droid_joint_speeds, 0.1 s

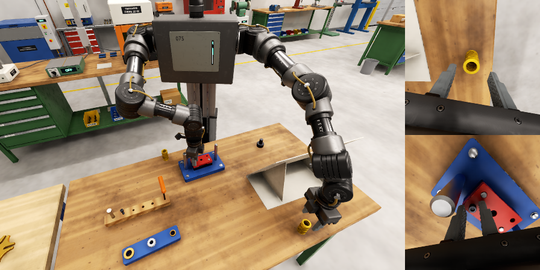R joints 73 -5 -111 95 -71 -19 107, 371 13 927, 0 0 -100, -99 14 0, 22. L joints 81 27 -134 36 -51 31 -145, 631 472 951, 0 -1 -100, 98 21 0, 55. Torso joints 925. Base. Camera 987 121 1624, -76 -8 -64, -10 100 -1

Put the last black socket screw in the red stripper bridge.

[0.19, -0.04, -0.09, 0.13, 0.08, 0.14, 0.16, 0.80, -0.01, -0.01, -0.01, -0.03, 0.01, 0.02, 0.00, 0.50, 0.001, 0.000, 0.000, 0.00]
